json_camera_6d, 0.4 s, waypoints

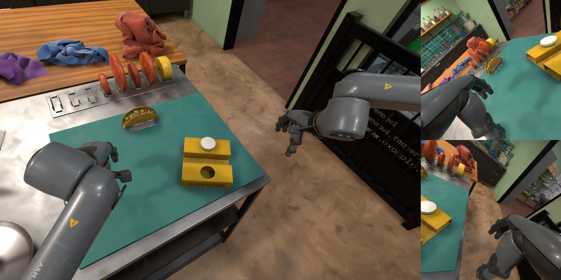R 217 -1 658, -14 62 77, -3 -78 62, 72, tips 17 2 123, 28 91 125, 6 91 124, -17 91 121. L -252 83 563, -12 62 78, 17 78 -60, 73, tips 17 -2 124, 28 -91 125, 6 -91 125, -17 -92 121. Base. Camera 636, 13 -61 -78
{"right": {"position": [0.217, -0.001, 0.658], "rotation": [-0.990, -0.065, -0.128, -0.029, -0.782, 0.622], "gripper": 0.072, "thumb": [0.017, 0.002, 0.123], "index": [0.028, 0.091, 0.125], "middle": [0.006, 0.091, 0.124], "ring": [-0.017, 0.091, 0.121]}, "left": {"position": [-0.252, 0.083, 0.563], "rotation": [0.979, -0.061, 0.197, 0.169, 0.783, -0.598], "gripper": 0.073, "thumb": [0.017, -0.002, 0.124], "index": [0.028, -0.091, 0.125], "middle": [0.006, -0.091, 0.125], "ring": [-0.017, -0.092, 0.121]}, "base": [0.000, 0.000, 0.000]}

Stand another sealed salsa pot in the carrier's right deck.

{"right": {"position": [0.217, -0.001, 0.659], "rotation": [-0.990, -0.065, -0.127, -0.028, -0.783, 0.622], "gripper": 0.073, "thumb": [0.017, 0.002, 0.124], "index": [0.028, 0.092, 0.124], "middle": [0.006, 0.092, 0.124], "ring": [-0.016, 0.091, 0.121]}, "left": {"position": [-0.325, 0.116, 0.528], "rotation": [0.937, -0.179, 0.301, 0.325, 0.762, -0.560], "gripper": 0.073, "thumb": [0.017, -0.001, 0.124], "index": [0.027, -0.092, 0.125], "middle": [0.006, -0.092, 0.125], "ring": [-0.016, -0.092, 0.121]}, "base": [0.000, 0.000, 0.000]}
